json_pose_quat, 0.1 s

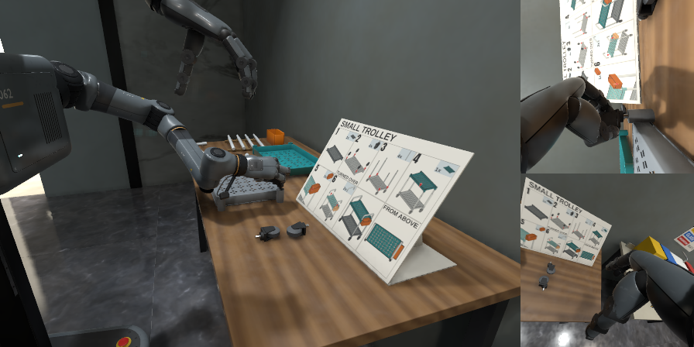R 501 -152 382, -1 0 -100, 97 -26 -1, 96, tips 17 -13 122, 29 106 123, 6 107 125, -18 107 121. L 683 171 84, 55 65 -52, -83 48 -29, 23, tips 17 -25 124, 25 -60 124, 6 -68 125, -14 -43 56. Base. Camera 502 -655 413, 14 93 -35, 99 -15 0
{"right": {"position": [0.501, -0.152, 0.382], "rotation": [0.003, -0.793, -0.609, 0.002], "gripper": 0.096, "thumb": [0.017, -0.013, 0.122], "index": [0.029, 0.106, 0.123], "middle": [0.006, 0.107, 0.125], "ring": [-0.018, 0.107, 0.121]}, "left": {"position": [0.683, 0.171, 0.084], "rotation": [0.473, -0.495, 0.718, 0.127], "gripper": 0.023, "thumb": [0.017, -0.025, 0.124], "index": [0.025, -0.060, 0.124], "middle": [0.006, -0.068, 0.125], "ring": [-0.014, -0.043, 0.056]}, "base": [0.000, 0.000, 0.000]}

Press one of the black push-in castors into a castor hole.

{"left": {"position": [0.683, 0.172, 0.082], "gripper": 0.008, "thumb": [0.021, -0.053, 0.114], "index": [0.024, -0.049, 0.121], "middle": [0.006, -0.054, 0.120]}}
